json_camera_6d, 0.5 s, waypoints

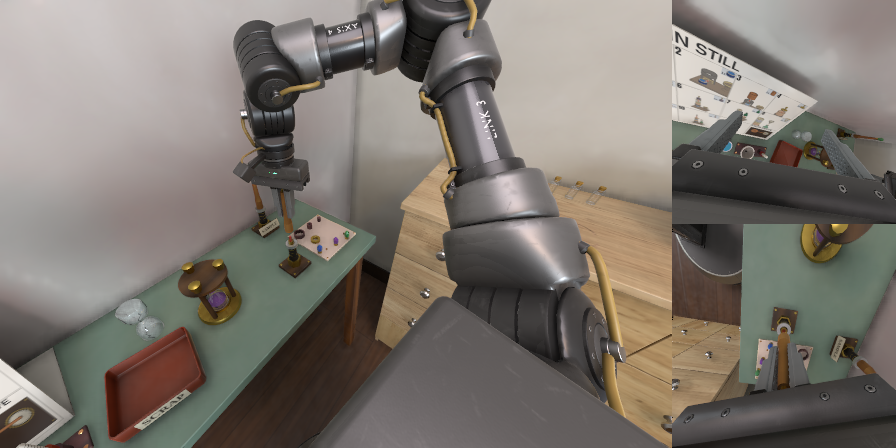R -114 -29 513, 0 78 63, -97 -16 19, 12. L -551 122 110, -22 22 95, 51 -80 31, 110. Base. Head -42 39. Camera 492, 0 -77 -63
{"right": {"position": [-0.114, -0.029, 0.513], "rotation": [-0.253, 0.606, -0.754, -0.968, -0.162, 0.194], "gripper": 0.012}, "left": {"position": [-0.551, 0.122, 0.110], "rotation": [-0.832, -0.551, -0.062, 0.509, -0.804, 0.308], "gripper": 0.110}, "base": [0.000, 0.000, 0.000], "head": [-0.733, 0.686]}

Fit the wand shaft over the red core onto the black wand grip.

{"right": {"position": [-0.114, -0.015, 0.525], "rotation": [-0.049, 0.626, -0.778, -0.999, -0.032, 0.037], "gripper": 0.000}, "left": {"position": [-0.551, 0.122, 0.110], "rotation": [-0.832, -0.551, -0.062, 0.509, -0.804, 0.308], "gripper": 0.110}, "base": [0.000, 0.000, 0.000], "head": [-0.731, 0.685]}
